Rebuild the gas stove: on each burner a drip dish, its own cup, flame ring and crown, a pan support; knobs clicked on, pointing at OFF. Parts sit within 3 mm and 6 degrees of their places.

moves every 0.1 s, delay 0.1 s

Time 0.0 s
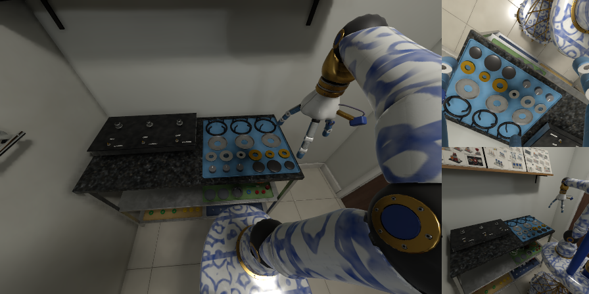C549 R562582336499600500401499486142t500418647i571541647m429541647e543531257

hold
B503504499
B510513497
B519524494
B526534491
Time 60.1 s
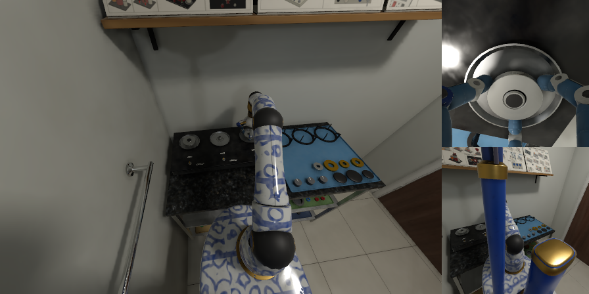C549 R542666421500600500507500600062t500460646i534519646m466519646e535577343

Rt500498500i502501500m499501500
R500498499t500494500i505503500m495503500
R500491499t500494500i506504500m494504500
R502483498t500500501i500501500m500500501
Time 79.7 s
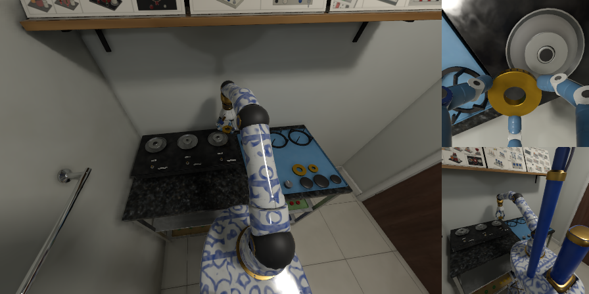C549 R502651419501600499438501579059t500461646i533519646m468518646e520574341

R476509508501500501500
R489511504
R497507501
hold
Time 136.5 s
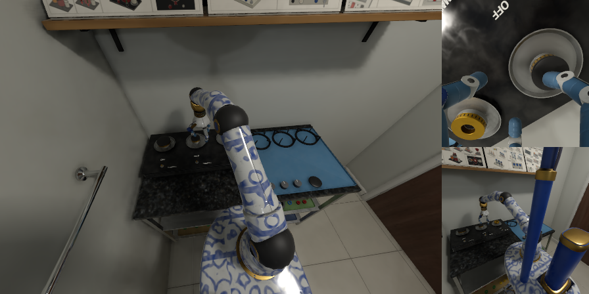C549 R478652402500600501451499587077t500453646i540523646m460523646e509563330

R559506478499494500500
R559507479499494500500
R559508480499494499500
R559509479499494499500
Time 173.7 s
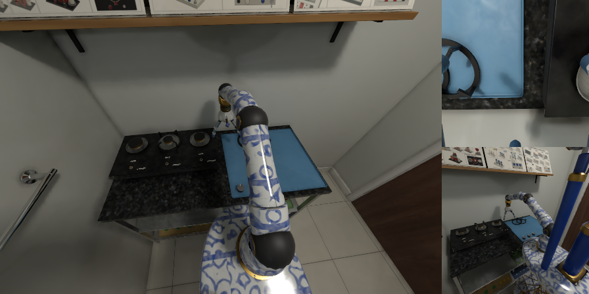C549 R508655419500600499414500551142t500411643i577544643m423544643e523574341

R532505506501529500500
R533505507500529500500
R532506507500530500500
R532506506501530500500
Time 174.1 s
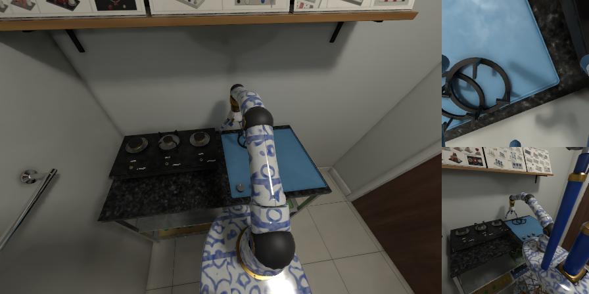C549 R522658422500600499445500584142t500411643i577544643m423544643e528576343

R533506506501530500500
R532507506501530500500
R531509506500530500500
R528510506501529500500
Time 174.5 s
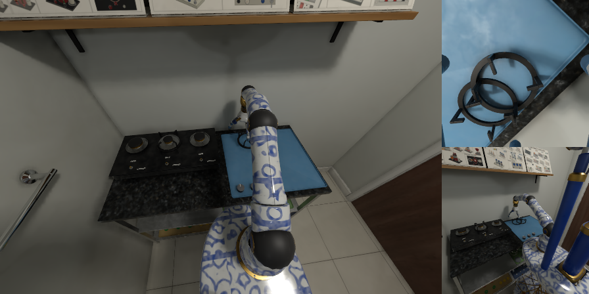C549 R536661425500600500488500599142t500411643i577544643m423544643e533581345

R526511505501528500500
R519512503501523500500
R512513502500517500500
R506510501500509500500
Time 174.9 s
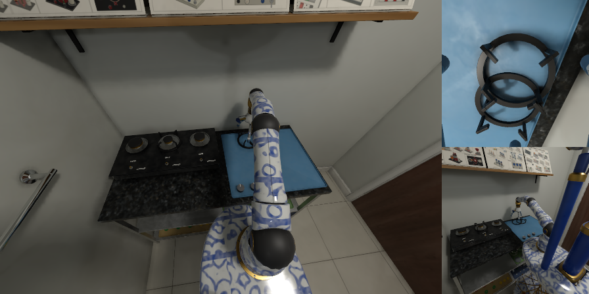C549 R544666427500600500523500597142t500411643i577544643m423544643e536586347

R503508501
R501504500
hold
hold
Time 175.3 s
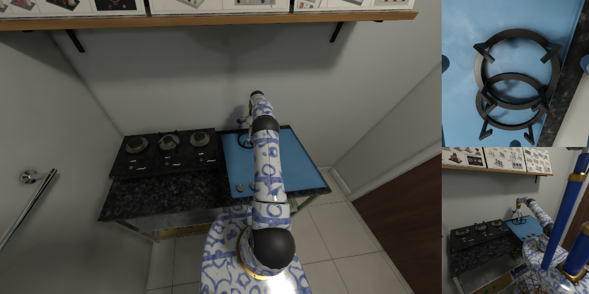C549 R545669427500600500526500597142t500411643i577544643m423544643e536587348

R498500500501498498500t500501500i499500500m501500500
R496501501501497495500
R495503501500496494500
R496506500500496495500
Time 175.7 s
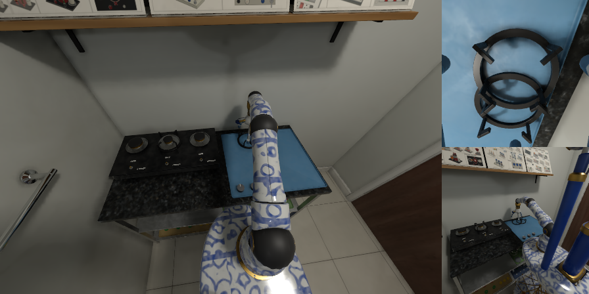C549 R544669427505600501522498598142t500412643i576544643m424544643e534587348

R499510500
R500513500
R501515501
R501516500
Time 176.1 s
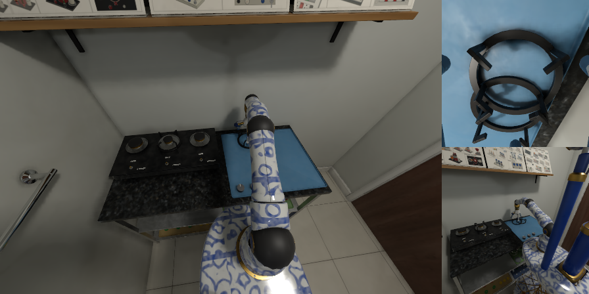C549 R544675427507600501520497598142t500412643i576544643m424544643e533589348

R501515500
R501514500
R502513500
R501512500
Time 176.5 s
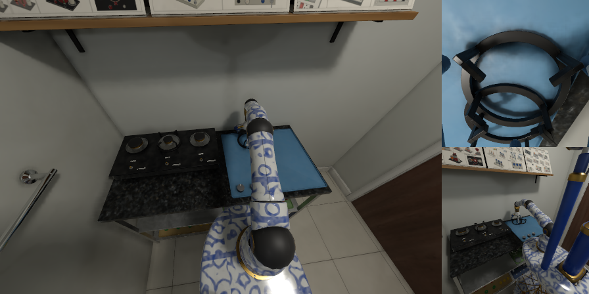C549 R544681427507600501520497598142t500412643i576544643m424544643e533592349

R501509500
R501508500
R501505500
R500503500t500501501i499499501m501499501
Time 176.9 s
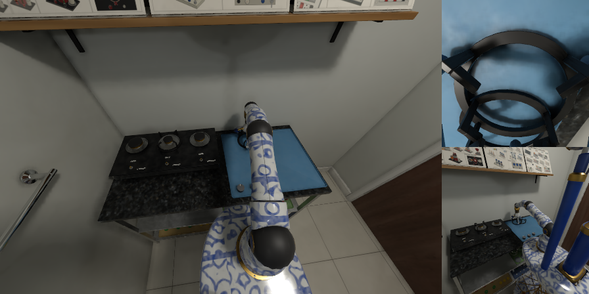C549 R545685427507600501520497598142t500412643i576544643m424544643e533594350

Rt500507504i495497504m506497504
R500501500t500505503i501500500m499500500
Ri495497502m505497502
Rt500507502i489494504m511493504
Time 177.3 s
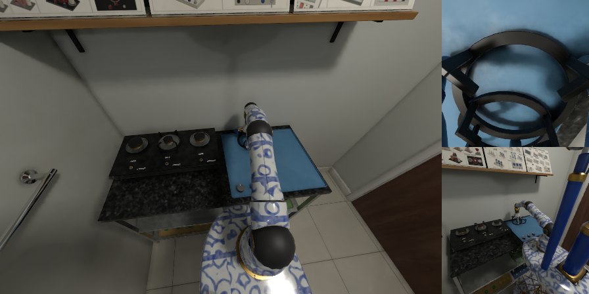C549 R545685427507600501520497598142t500417646i574543645m426543644e533595350

Rt500510503i484491506m517490506
hold
Rt500509503
hold
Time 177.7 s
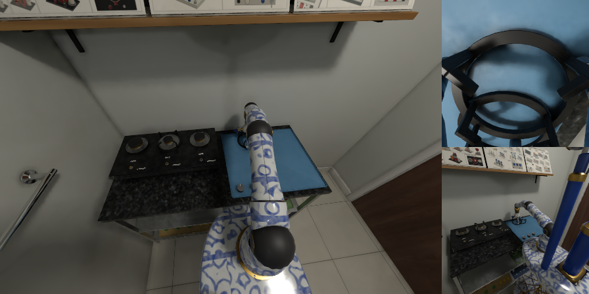C549 R545685427507600501520497598142t500419646i570541646m429541645e533594350

hold
R500499500
R501497500
R501494500
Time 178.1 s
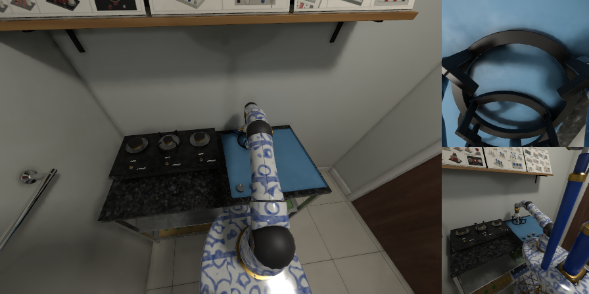C549 R545685427507600501520497598142t500419646i570540646m429541646e533594350

R502491500
R502488500
R502486500500500502500
R501484500500500503500
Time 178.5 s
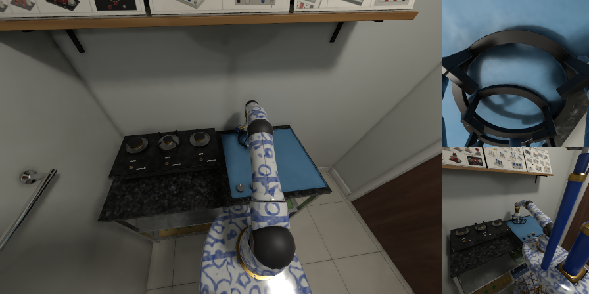C549 R545681427506600501520497598142t500418646i571540646m429541646e534592349

R501483500499500503500
R500484500499500503500
R500485499500500503500
R501485499500500503500
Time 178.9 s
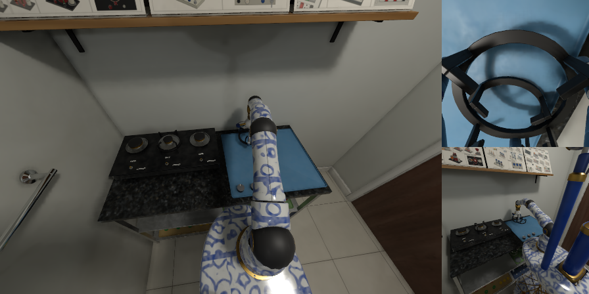C549 R545674427502600501520499598142t500418646i571540646m429541646e536590348

R501484499i488494504m513491505
R499483500
R495480499
R481476496
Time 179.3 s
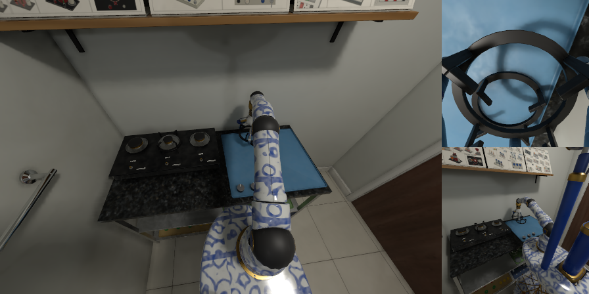C549 R545667427500600501520499598142t500418646i570540646m428541646e536587347

R465475493500501500500
R450478490500502500500
R443483488500503501500
R440487488500503501500
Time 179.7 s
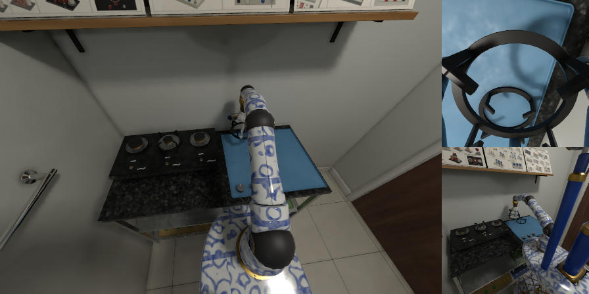C549 R525658423500600501523499597142t500418646i570540647m428541646e526577343

R439489488499502500500
R439490488499502500500
R439491489500503500500
R439492489500503500500
